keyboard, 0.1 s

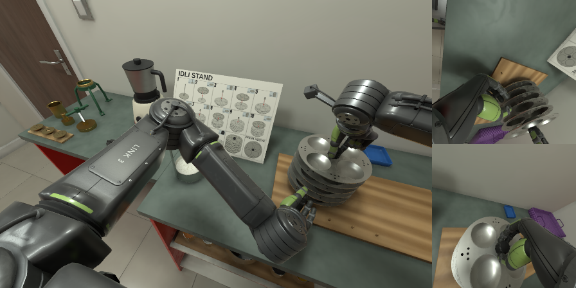R 336 362 358, 1 100 1, 83 -1 55, 20, tips 10 27 123, 25 59 124, 6 64 125, -10 43 56, -22 42 51. L 229 427 260, 71 4 71, 3 -100 3, 13, tips 15 -33 124, 21 -61 125, 4 -61 125, -13 -61 121, -28 -63 110. Base. Camera 542, 0 68 73, 100 0 0

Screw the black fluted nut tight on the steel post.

R> a1 r1 x15 thumb -9 -14 7 index 2 6 2 middle 1 7 4 L> x1
